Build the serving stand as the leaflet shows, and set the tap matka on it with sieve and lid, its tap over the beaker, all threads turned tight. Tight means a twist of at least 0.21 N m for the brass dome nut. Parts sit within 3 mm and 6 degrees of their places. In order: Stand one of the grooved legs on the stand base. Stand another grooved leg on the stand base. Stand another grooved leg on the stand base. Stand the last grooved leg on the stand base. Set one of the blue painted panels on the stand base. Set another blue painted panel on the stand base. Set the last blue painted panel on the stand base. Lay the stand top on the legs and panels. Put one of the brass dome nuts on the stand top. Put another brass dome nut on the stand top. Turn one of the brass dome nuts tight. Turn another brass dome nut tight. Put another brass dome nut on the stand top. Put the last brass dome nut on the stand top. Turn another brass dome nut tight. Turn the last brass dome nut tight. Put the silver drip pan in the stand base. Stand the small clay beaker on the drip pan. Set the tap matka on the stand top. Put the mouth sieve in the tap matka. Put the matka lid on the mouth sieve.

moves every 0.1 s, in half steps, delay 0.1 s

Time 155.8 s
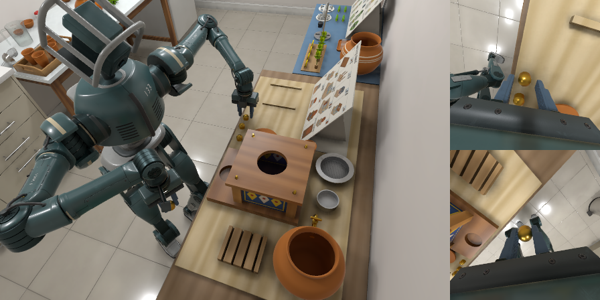C550 R442686352500600500420500440027e377630314 L504730488500600499594500466044e467649548

L498516500
L500504500500500500460
L500500502500500500460
L500500500500500500460
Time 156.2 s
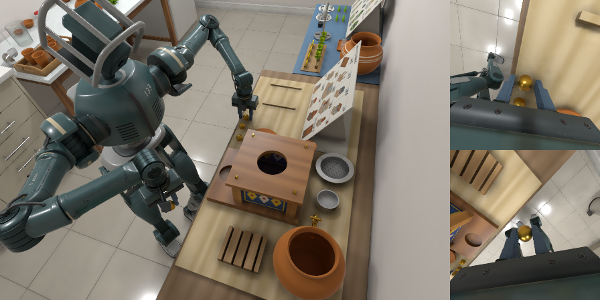C550 R442686352500600500420500440027e377630314 L504732488500600500594500465035e467649548

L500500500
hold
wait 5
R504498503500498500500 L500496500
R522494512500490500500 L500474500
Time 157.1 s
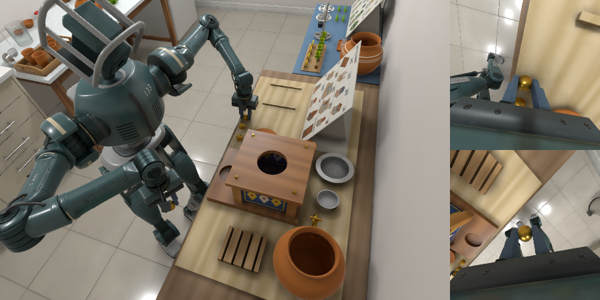C550 R442686352500600500420500440027e377630314 L504732489500600500594500465027e467649548

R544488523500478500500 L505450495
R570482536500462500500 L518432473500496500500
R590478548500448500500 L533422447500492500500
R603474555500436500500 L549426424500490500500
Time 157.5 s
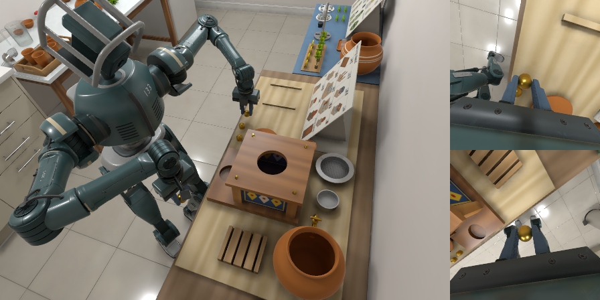C550 R454683358499600500434499425027e388629317 L507720485501600499595499467028e467649548

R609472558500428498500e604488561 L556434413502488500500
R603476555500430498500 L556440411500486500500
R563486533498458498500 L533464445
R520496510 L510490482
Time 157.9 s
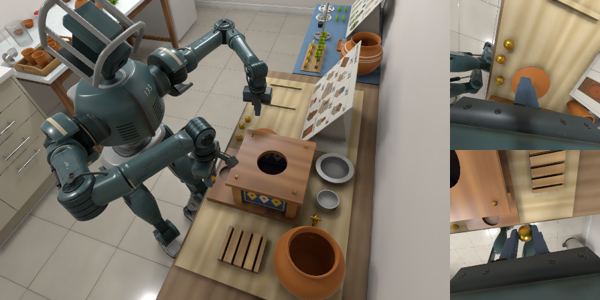C550 R476678370499600500478500402027e410628329 L518706467501600499597499476000e486650537

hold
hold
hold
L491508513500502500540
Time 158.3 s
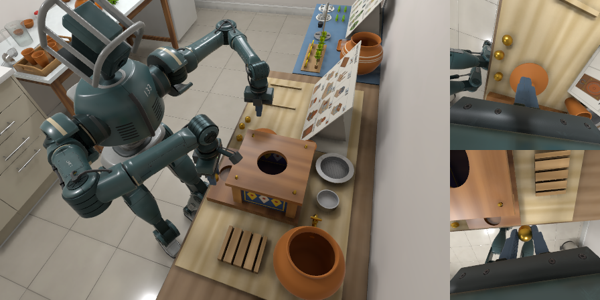C550 R476678370500600499479499402027e412628331 L518706466501600499597499476000e488650536

L482518527500504500540
L473528544500508500540
L465534554500510500536
L462538558500510500500
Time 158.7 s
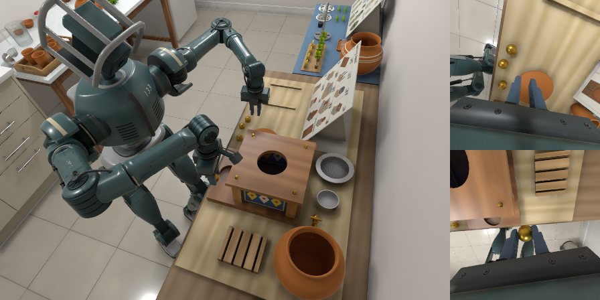C550 R476678370500600499479499402027e412628331 L514711473501600499596499472022e483650540

L465536554500510500500
L473528544500508500500
L482518531
L491508517502502500500
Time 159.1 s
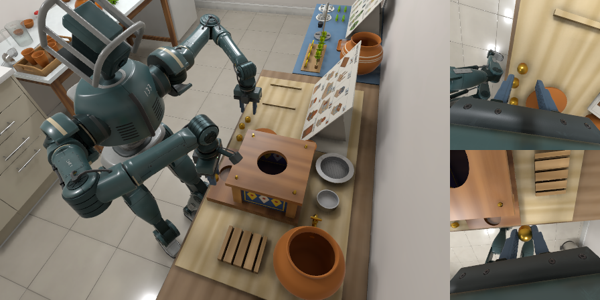C550 R476678370500600499479499402027e412628331 L507718484501600499594499466044e470648547

hold
hold
L500522498e506506499
L500544498e513506496
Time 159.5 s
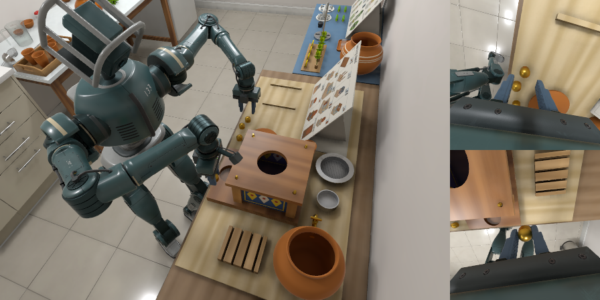C550 R476678370500600499479499402027e412628331 L506719485501600500594499465044e468647548

L500550500
L500546500
L500540500498500502500
L500530500
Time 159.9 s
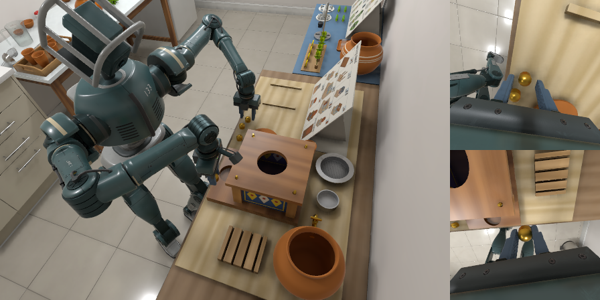C550 R476678370500600499479499402027e412627331 L506729485500600500594500465044e471648547

L500516500500500500500
L500504500500500498460
L500500500500500500460
L498500500500500500460
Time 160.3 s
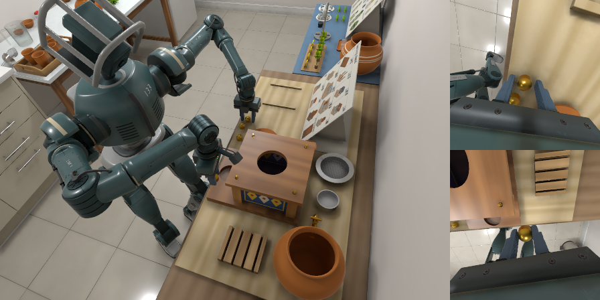C550 R476678370500600499479499402027e412627331 L507732485501600499594499465037e473648546

hold
hold
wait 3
R504498503500498500500 L500496500
R515498509500492500500 L500476500
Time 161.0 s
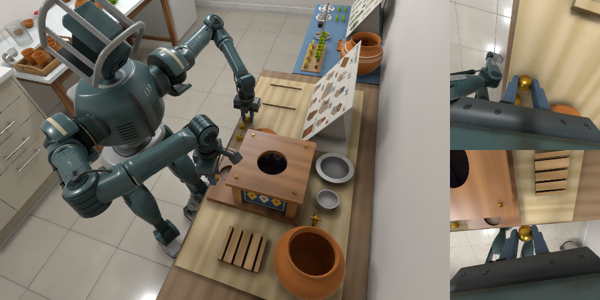C550 R476678370500600499479499402027e412627331 L506732485501600500594499465027e473648546

R531496516500484500500 L505452497500498500500
R550496526500474500500 L517432475500496500500
R561498532500464500500 L532422451500492500500
R559514530500462500500 L544424429502490500500
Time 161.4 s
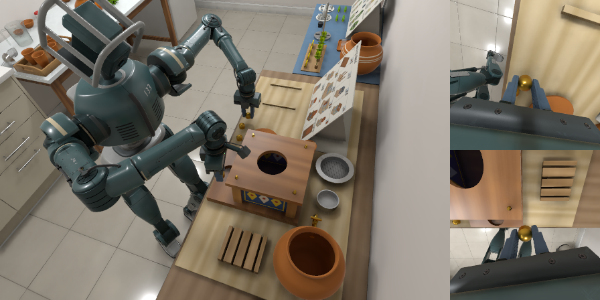C550 R483677374500600500491500400027e418628336 L508723483501600499594499467027e472648546

R548528524500466500500 L553430417500488500500
R528536514500480500500 L556436409500486500500
R509532504 L559440408500486500500
R500518500 L559442406500486500500
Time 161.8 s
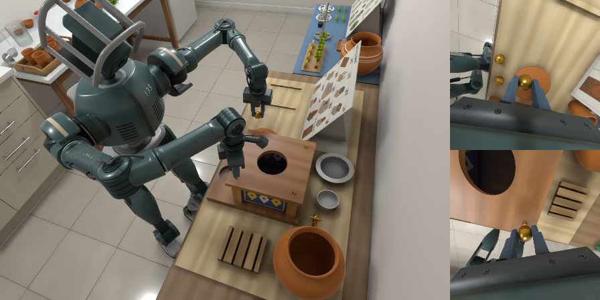C550 R493682379499600500514500401027e426632345 L519707466500600500597500475027e489649535

R498506500e498502498 L559444406500486500500e573486410
Re496498497 L559444406500486500500e561478406
L559444406498484498500
L559446406498484498500
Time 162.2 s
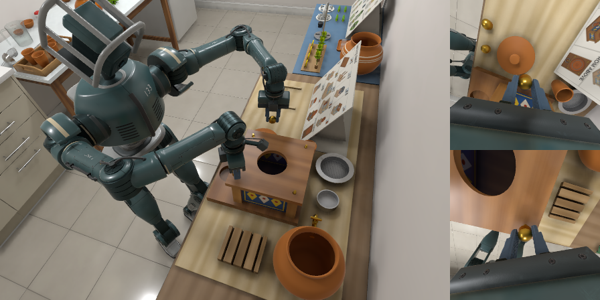C550 R493685379500600500514500401027e426633344 L531695445500600500599500486027e505647515

L560446404500486498500
L562450404500488498500
L562456404500488498500
L559470408498488498500
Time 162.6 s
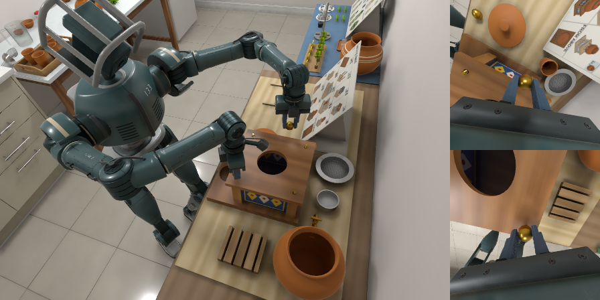C550 R493685379499600500514500401027e426633344 L544683424500600500600500497027e514642492

L553486417498490498500
L535514448
L514534480500498498500
L504530501
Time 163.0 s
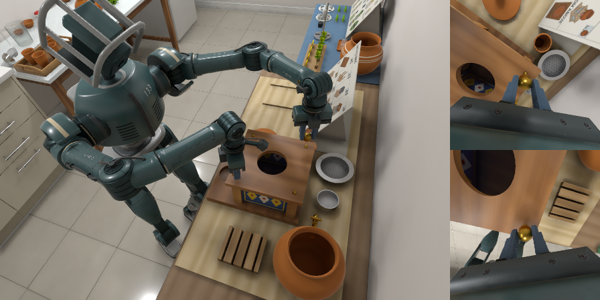C550 R493685379499600500514500401027e426633344 L554680407500600500600500503027e515639470

hold
L502502502
hold
R500500500500498500500 L500500500500498500500
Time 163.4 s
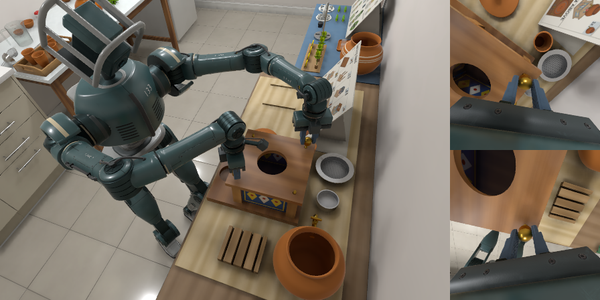C550 R493685379499600500514500401027e426633344 L555683407501600500600499504027e515641470

R500504500500484498500 L498504500500488500500
R500508500500474498500 L498508498500478500500
R500514500500480500500 L500514500500482500500
R500520500 L500520500
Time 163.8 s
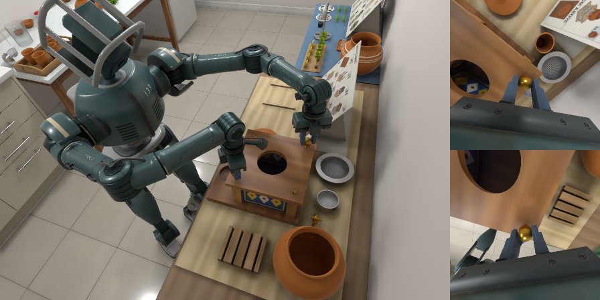C550 R493686379500600500524500403027e426634344 L554684407501600500599499512027e515642470

R500522500 L500522500
R500520500500508500500 L498520500500508500500
R500512500500550500500 L500512500500548500500
R500504500500594500500 L500508500500592500500e500496502
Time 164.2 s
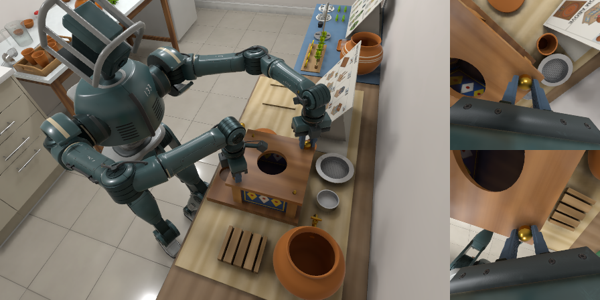C550 R493690379500600500526500403027e427636343 L554688407501600500599499514027e515643471

R500504500500616500500 L500508500502614500500
R500504500500622500500 L500508500502620500500
R500504500502622500500 L500508500500620500500
R500504500502622500500e498486502 L500508500500618500500
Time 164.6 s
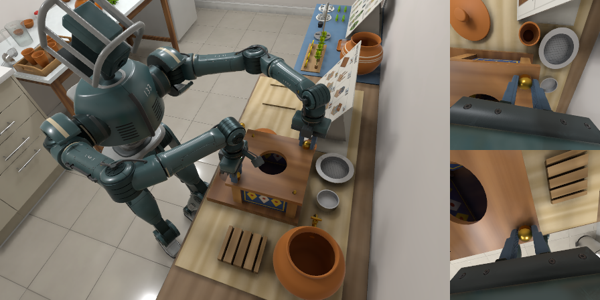C550 R493690379500600499441500419027e426634344 L554688407501600500574499433027e515643471

R500504500500622500500 L500508500500618500500
R500504500500622500500 L500508500500620500500
R502504500500622498500 L500508500500620500500
R502504500500622498500 L500508500500620500500
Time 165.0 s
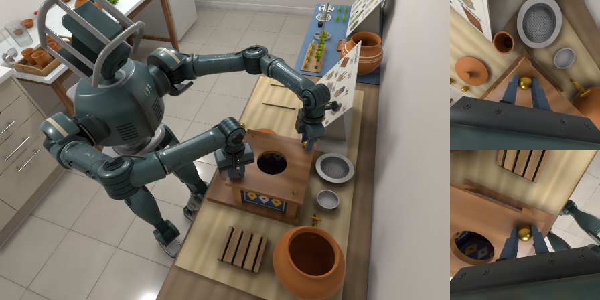C550 R493690379500600500401500484027e426632344 L554688407500600499508499400027e515643471

R502504502500622498500 L500508500500620500500
R502504500502622498500 L500508500500618500500
R502504500502622498500e497480506 L500508500500618500500
R502504500500622500500 L500508500500620500500
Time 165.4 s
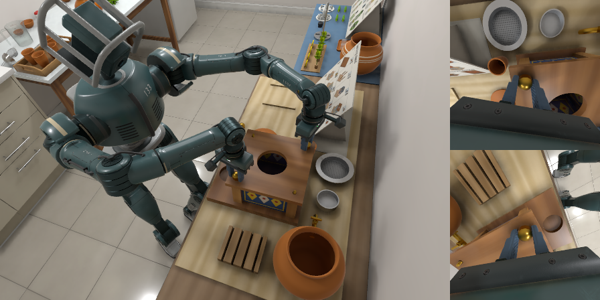C550 R492690379500600500426500568027e426629345 L554688407500600499429500430027e515644471

R502504500500622500500 L502508500500620500500
R502504500502622500500 L502508500500620498500
R502504500500622500500 L502508500502620498500
R502504500500622500500 L502508500502618500500
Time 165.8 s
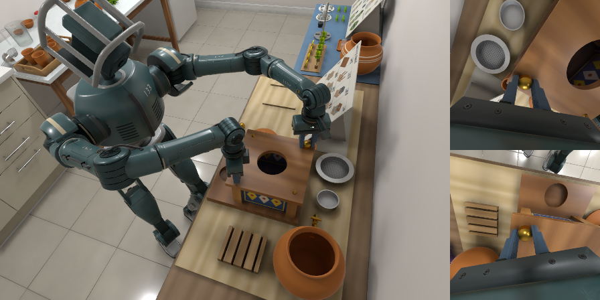C550 R492690379500600500507500600027e425625347 L554688407501600499401501510027e515644471

R500502500500622498500 L502506500500618500500e500494502
R500502500500622498500 L502506500500620500500
R502502500502622500500 L502506500500620500500
R502502500502622500500e500476518 L502506498500620498500
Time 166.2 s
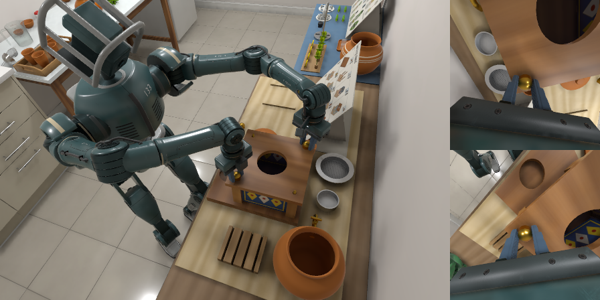C550 R492690379500600499582500557027e425621349 L554688407500600499444501583027e515643471

R502502500502622500500 L500506498500620498500
R500502500500620500500 L500506498500620498500
R500502500500620500500 L500506498500618500500
R500502500500612498500 L500506498500610500500
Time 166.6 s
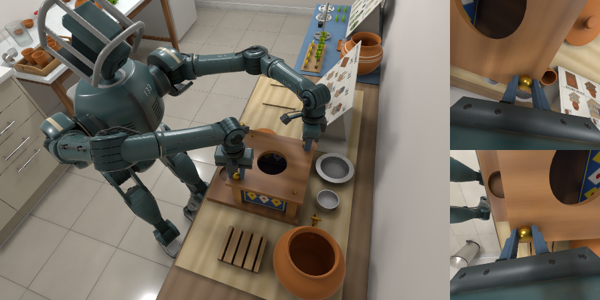C550 R493691379500600499596500471027e425616353 L555689407501600499527500596027e515644471

R500502500500572500500 L500506498500572500500
hold
R502502500502504500500
hold
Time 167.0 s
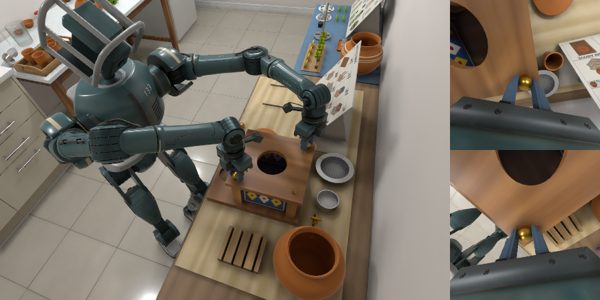C550 R493691379500600499567499426027e425613355 L554689407500600499572500570027e515644471

R500502500500492500510 L500506500500494500510
R500502500500450500509 L500506500500452500509
R500502500500404500500 L502506500500406500500
R500500498500384500500 L500500500500384500500
